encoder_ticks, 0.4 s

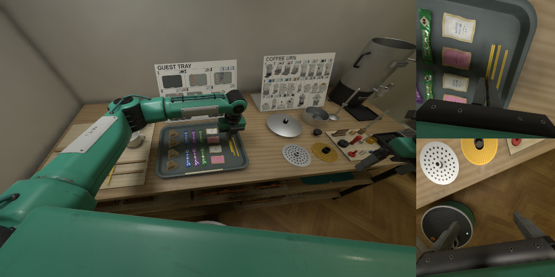R joints 72 98 -66 123 -84 94 -154, 379 -506 172, -1 0 -100, 0 -100 0, 110. L joints 78 10 -87 87 78 -91 90, 566 -53 43, 0 1 -100, 22 -97 -1, 5. Torso joints 496. Base. Camera 131 4 562, 63 6 -77, 9 -100 0
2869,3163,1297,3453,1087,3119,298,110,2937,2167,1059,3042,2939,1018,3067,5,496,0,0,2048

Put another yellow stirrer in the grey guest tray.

2868,3164,1296,3452,1087,3117,297,110,2920,2165,1040,3032,2921,1044,3063,0,497,0,0,2048
